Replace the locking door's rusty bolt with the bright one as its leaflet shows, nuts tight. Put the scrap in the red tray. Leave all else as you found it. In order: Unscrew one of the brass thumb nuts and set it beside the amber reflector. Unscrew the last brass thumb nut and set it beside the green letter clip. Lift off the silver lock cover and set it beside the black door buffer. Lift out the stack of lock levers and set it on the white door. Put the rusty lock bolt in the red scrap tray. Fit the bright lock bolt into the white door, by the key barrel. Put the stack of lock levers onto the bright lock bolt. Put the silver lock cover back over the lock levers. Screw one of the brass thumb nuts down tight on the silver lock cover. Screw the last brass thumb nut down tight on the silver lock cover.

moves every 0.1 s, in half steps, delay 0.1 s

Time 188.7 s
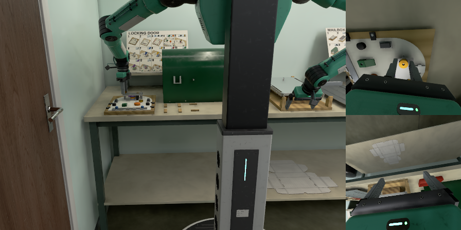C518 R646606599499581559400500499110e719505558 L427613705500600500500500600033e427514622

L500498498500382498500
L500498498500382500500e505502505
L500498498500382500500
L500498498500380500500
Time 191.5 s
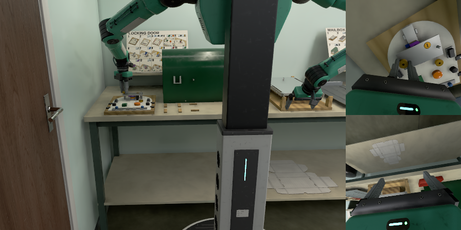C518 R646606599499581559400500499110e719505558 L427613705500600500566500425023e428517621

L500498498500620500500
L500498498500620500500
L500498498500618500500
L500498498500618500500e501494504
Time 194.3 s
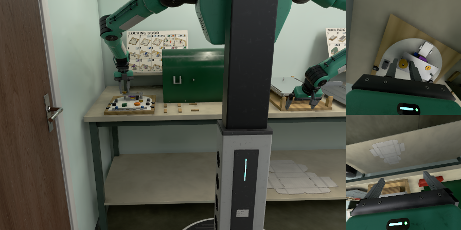C518 R646606599499581559400500499110e719505558 L427613706500600500596500529033e428514623

L501500496500386500500e502500500
L501498496500382500500
L500496498500382500500
L500498498500382500500
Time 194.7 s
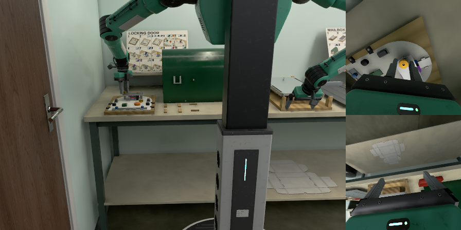C518 R646606599499581559400500499110e719505558 L427613705500600500551500586033e428514623

L500498498500380500500e504502503
L500498498500380500500
L500498498500382500500
L501498496500382500500e504502503
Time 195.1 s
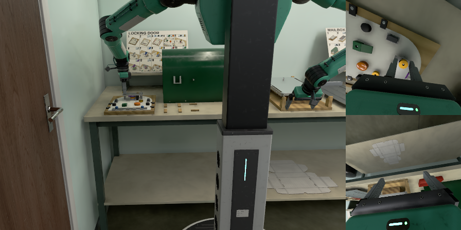C518 R646606599499581559400500499110e719505558 L427613705500600500458500591033e428515622

L500498498500382500500
L500496500500380500500
L502500498500380500500
L500498498500382500500e503500505
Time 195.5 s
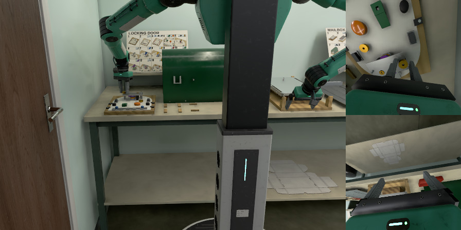C518 R646606599499581559400500499110e719505558 L427613705501600500408500538033e428515622

L501498496500382500500
L500496498500382500500
L500498498500382500500
L500498498500380500500
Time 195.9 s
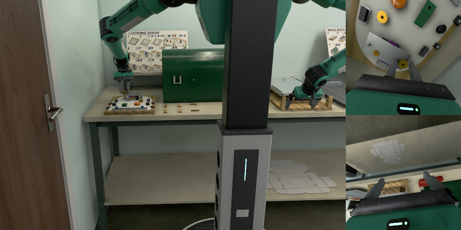C518 R646606599499581559400500499110e719505558 L427613705500600500416500446033e428516622

L500498498500380500500e502502500
L500498498502382500500
L500498498502382500500
L501498496500382500500e504502501
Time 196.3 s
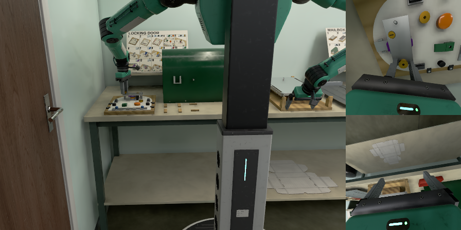C518 R646606599499581559400500499110e719505558 L427613705500600501486501401033e428517621

L500498498500380500500
L500498498500382500500
L502498498500382500500
L500498498500388500500e504502503
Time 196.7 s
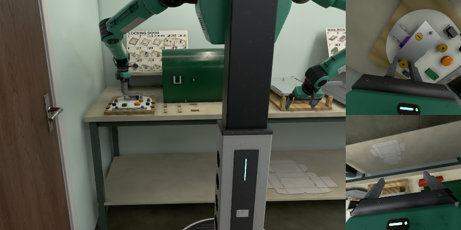C518 R646606599499581559400500499110e719505558 L427613705500600500558500418033e428517621

L500498498500428500500
L500498498502472500500
L500498498
hold
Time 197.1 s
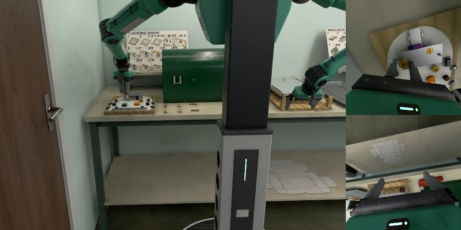C518 R646606599499581559400500499110e719505558 L427613705500600501591500459033e428518621

L500498498500502500481
hold
L500498498500510500500
L500498498500548500500
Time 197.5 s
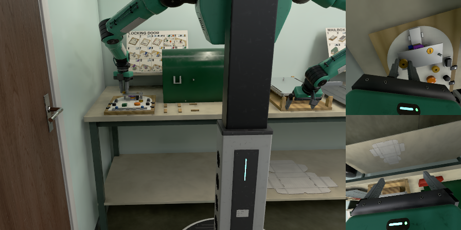C518 R646606599499581559400500499110e719505558 L427613705500600501591500458024e428518621

L500498498500590500500
L500498498500612500500
L500498498500618500500e503494507
L500498498500620500500
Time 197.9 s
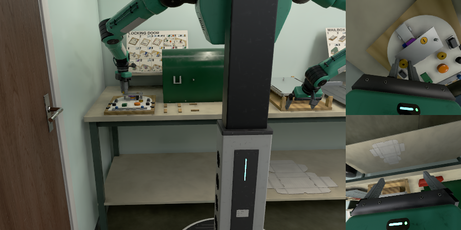C518 R646606599499581559400500499110e719505558 L427613705500600501548500412024e428517621

L500498498500620500500
L500498498500618500500
L501498496500618500500e501494506
L501498496500620500500
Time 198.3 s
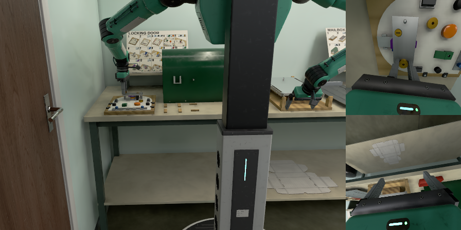C518 R646606599499581559400500499110e719505558 L427613706501600501465501406024e428516622

L501498496500620500500
L501498496500620500500
L501498496500618500500e503496507
L501498496500618500500
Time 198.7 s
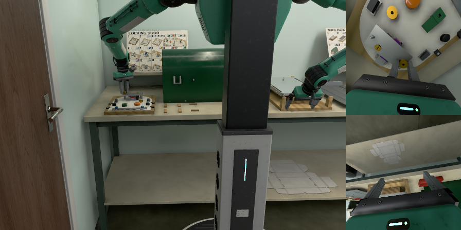C518 R646606599499581559400500499110e719505558 L427613706501600500410501456024e428516622

L501498496500618500500
L501498496500620500500
L501498496502620500500e501494506
L501498496502620500500
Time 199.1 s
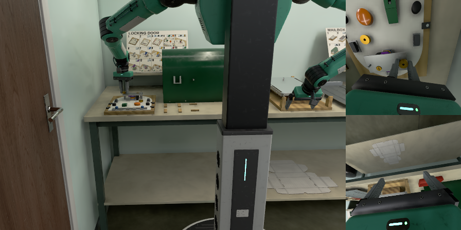C518 R646606599499581559400500499110e719505558 L427613706501600500408501539024e428516622

L501498496500618502500
L499498496500618502500
L498498498500618500500
L498498498500620500500e503496507
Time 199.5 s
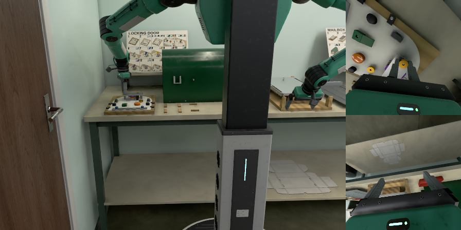C518 R646606599499581559400500499110e719505558 L427613706500600500469500595024e428515622

L498498498500620500500
L498498498502618500500
L498498498502618500500
L500498498500620500500e505498505
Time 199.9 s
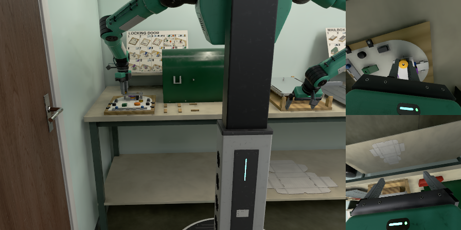C518 R646606599499581559400500499110e719505558 L427613705501600500561499579023e428514623

L500498498500610500510
L500498498500572500500
hold
hold
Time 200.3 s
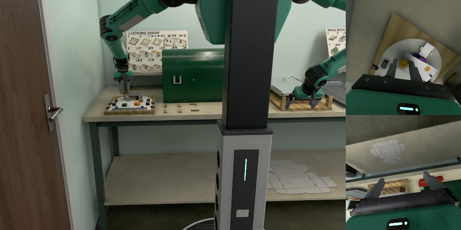C518 R646606599499581559400500499110e719505558 L427613705501600500596499527033e428514623

L500498498502492500500
L500496498502452500500
L498496498500408500500e502498502
L500498498500386500500
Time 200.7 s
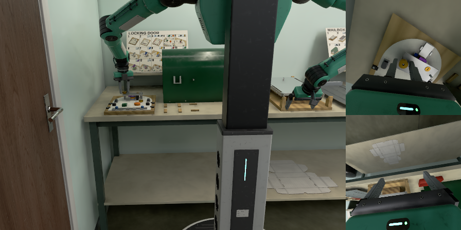C518 R646606599499581559400500499110e719505558 L427613705500600501592499540033e428514623

L500498498500382500500
L503498496500382500500
L500498498500380500500e505500507
L500498498500380500500
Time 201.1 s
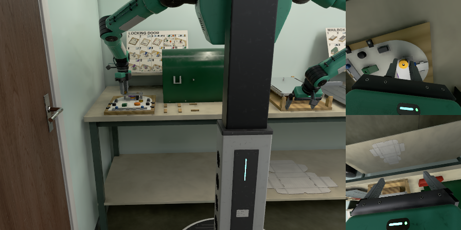C518 R646606599499581559400500499110e719505558 L427613705500600500521499598033e428514623

L500496498500382500500
L501498496500382500500
L500498498500380498500
L500498498500380498500e503502505
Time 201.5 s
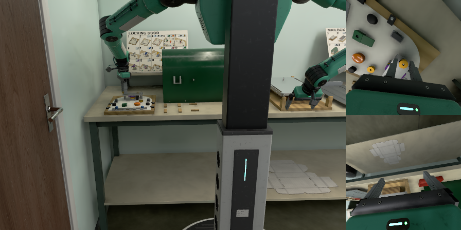C518 R646606599499581559400500499110e719505558 L427613705500600500449500586033e428515622

L500498498500382500500
L500498498500382500500
L500498498500382500500
L500498498500382500500e505502505
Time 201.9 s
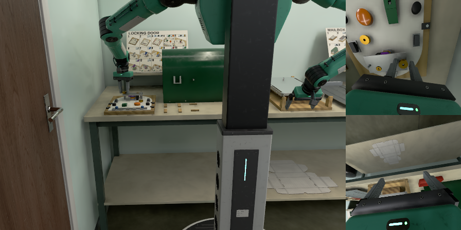C518 R646606599499581559400500499110e719505558 L427613705501600501402500518033e428515622

L500498498500380500500
L500498498500380500500
L501498496500380500500
L500498498500382500500e503502505
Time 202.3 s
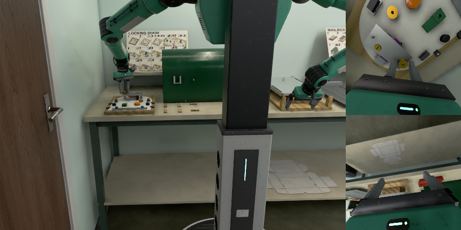C518 R646606599499581559400500499110e719505558 L427613705500600500423500437033e428516622

L500498498500382500500
L500496498500382500500
L501498496500382500500
L502498498502382500500e502502500
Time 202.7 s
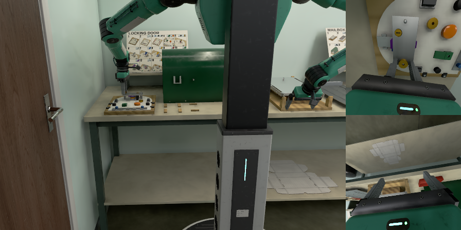C518 R646606599499581559400500499110e719505558 L427613705500600500497500400033e428517622

L502498498502382500500
L500498500500382500500
L500498498500388500500
L500498498500428500500
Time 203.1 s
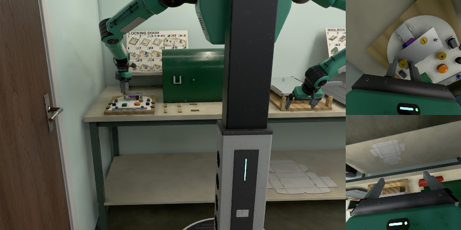C518 R646606599499581559400500499110e719505558 L427613705500600500574500432033e428518621

hold
L500498498500496500500
hold
hold
L500498498500502500481
